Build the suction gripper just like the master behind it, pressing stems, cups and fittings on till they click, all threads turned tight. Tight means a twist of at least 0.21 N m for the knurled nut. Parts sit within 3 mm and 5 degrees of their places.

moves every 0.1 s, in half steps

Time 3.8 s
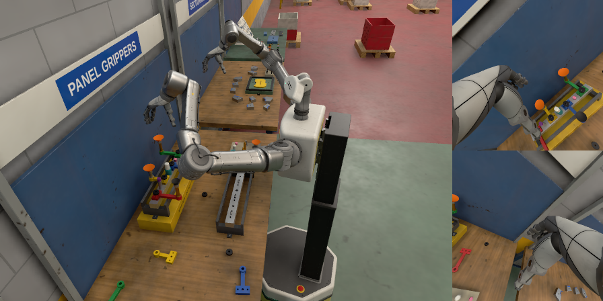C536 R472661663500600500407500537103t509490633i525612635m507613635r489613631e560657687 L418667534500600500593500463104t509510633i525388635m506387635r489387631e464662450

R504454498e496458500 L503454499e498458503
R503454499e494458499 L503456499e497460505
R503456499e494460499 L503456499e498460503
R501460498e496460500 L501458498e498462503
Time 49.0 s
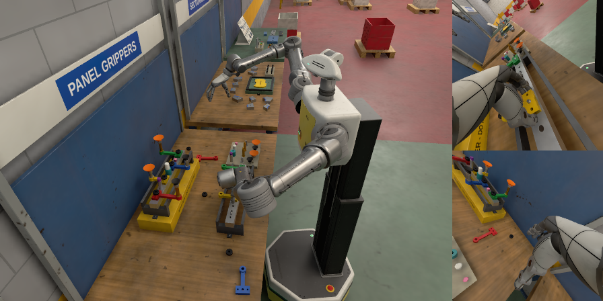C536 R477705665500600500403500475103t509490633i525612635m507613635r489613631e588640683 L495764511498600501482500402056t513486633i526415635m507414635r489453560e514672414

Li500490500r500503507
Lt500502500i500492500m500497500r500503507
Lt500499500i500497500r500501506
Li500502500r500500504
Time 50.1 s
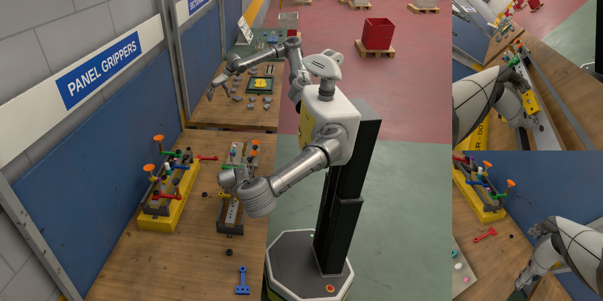C536 R477705665500600500403500475103t509490633i525612635m507613635r489613631e588640683 L495764511497600501482500402065t512490634i526408635m507409635r489456571e514672414

hold
L504480498
L501462494t500501500i500499500m500499500
L493458484
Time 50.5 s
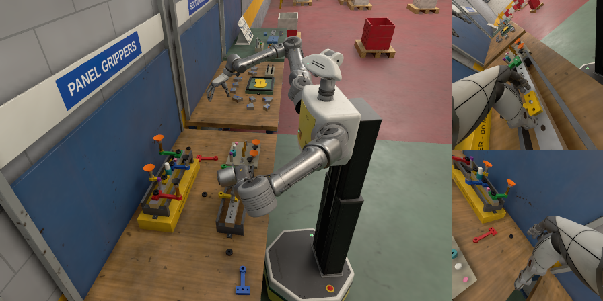C536 R477705665500600500403500475103t509490633i525612635m506613635r489613631e588640683 L495761511497600501482500402065t512490634i526409635m507408635r489456571e515669413

L480468470500498500500
L462480446500490500500
L451492425501480498500
L444500412501470498500e534486464
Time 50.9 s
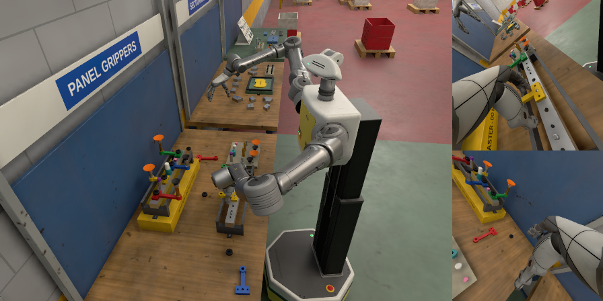C536 R477705665500600500403500475103t509490633i525612635m507613635r489613631e588640683 L488756501498600501489501401067t512490634i526407635m507408635r489456571e520664407

Re491498499 L443504407498462499500
L445506403497456501500
L452510403498452499500e541496466
L457508403500450500500e542492467
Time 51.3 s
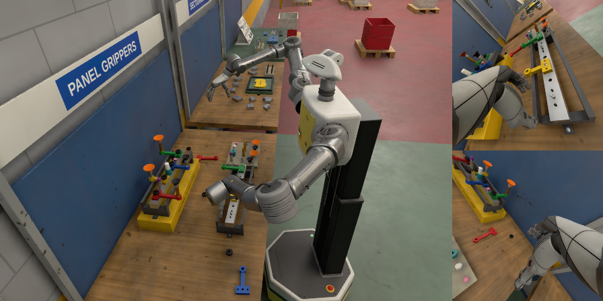C536 R477705665500600500403500475103t509490633i525612635m506613635r489613631e588640683 L476758481499600500520500402067t512490634i526407635m507408635r489456571e529662399

L462514402500448500500e545502466
L472516401500446500500e552510463
L477514399499444502500
L489520399499444502500
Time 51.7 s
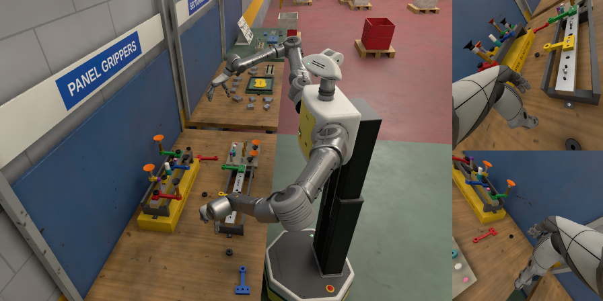C536 R477705665500600500403500475103t509490633i525612635m506613635r489613631e588639683 L469761461500600499556500417067t512491634i526407635m507408635r489456571e540663392

L499522398500444500500
L511522398500444500500
L521522399499446502500
L534522402501448503500
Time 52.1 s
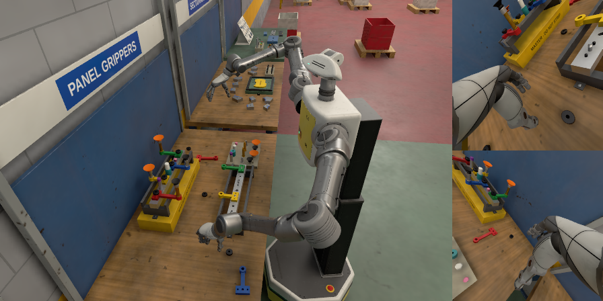C536 R477705665500600500403500475103t509490633i525612635m507613635r489613631e588639683 L471765439500600499584499446067t512491634i526407635m507408635r489456571e556671384

L544522408502450501500
L555524409500452500500
L564524412500454500500
L571524416500458500500
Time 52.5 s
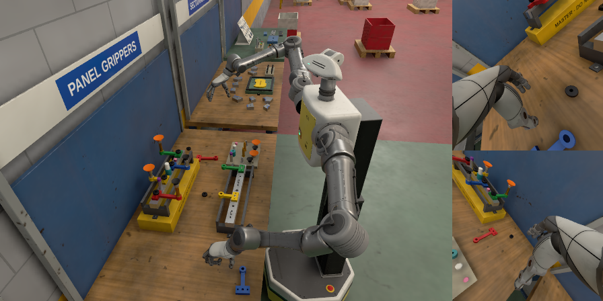C536 R477705665500600500403500475103t509490633i525612635m506613635r489613631e588639683 L481770420501600500598499478067t512491634i526407635m507408635r489456571e573675379

L574524425500466500500
L570522434499478502500
L563518446500490500500
L552514458500496500500
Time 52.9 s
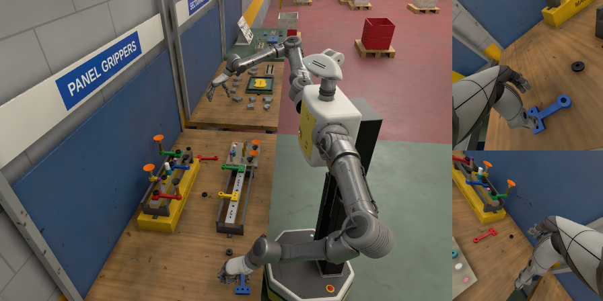C536 R477705665500600500403500475103t509490633i525612635m506613635r489613631e587639683 L495775406500600500600500495067t512491634i526407635m507408635r489456571e587673377

L537508468
L522504485
hold
L503500499
